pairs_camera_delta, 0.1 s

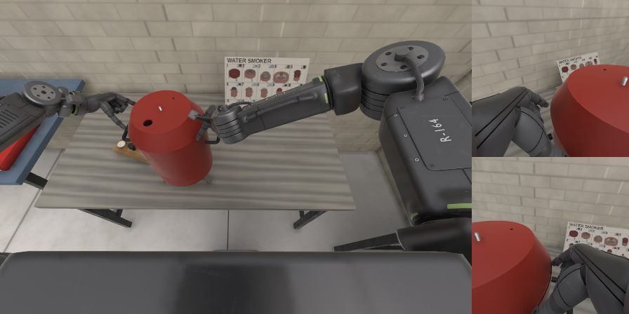R -105 -101 595, -58 33 75, 17 -85 50, 57, tips 12 -9 104, 13 84 105, 5 37 63, -8 34 55, -18 33 50. L -346 -137 615, 58 49 65, -16 85 -50, 59, tips 13 9 103, 13 -88 104, 5 -37 63, -8 -33 56, -18 -33 50. Base. Head 0 59. Camera 812, 0 -51 -86

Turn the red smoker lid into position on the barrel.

R: position x=-9 y=-1 z=+0 rotation rx=+0.1 ry=+0.0 rz=+0.1 grip=+1 thumb thumb_x=+1 thumb_y=+1 thumb_z=+0 index index_x=+0 index_y=+4 index_z=-1 middle middle_x=+0 middle_y=+0 middle_z=+0 ring ring_x=+0 ring_y=+0 ring_z=+0 little little_x=+0 little_y=+0 little_z=+0 | L: position x=+9 y=+0 z=-1 rotation rx=+0.1 ry=-0.1 rz=+0.1 grip=-1 thumb thumb_x=+0 thumb_y=+0 thumb_z=+0 index index_x=+0 index_y=+0 index_z=+0 middle middle_x=+0 middle_y=+1 middle_z=+0 ring ring_x=+0 ring_y=+0 ring_z=+0 little little_x=+0 little_y=+0 little_z=+0 | base forward=+0 left=+0 turn_left=+0.0 | head pan=-0.2 tilt=+0.0
